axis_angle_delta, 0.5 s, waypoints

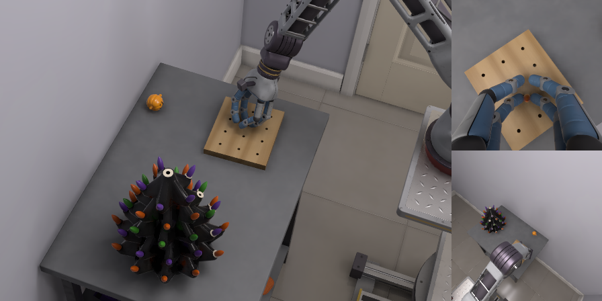R 821 59 47, 20 37 -91, 87 -50 -1, 5, tips 18 -10 147, 18 11 147, -18 13 147, -18 -13 147. Camera 486 1271 1545, 18 -58 -79, -93 -35 4

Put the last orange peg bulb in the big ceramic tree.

position: 0.0 0.0 0.4; gripper: 0.0; thumb: 0.0 0.8 -0.3; index: 0.0 -1.1 -0.4; middle: 0.0 -1.1 -0.4; ring: 0.0 1.1 -0.4
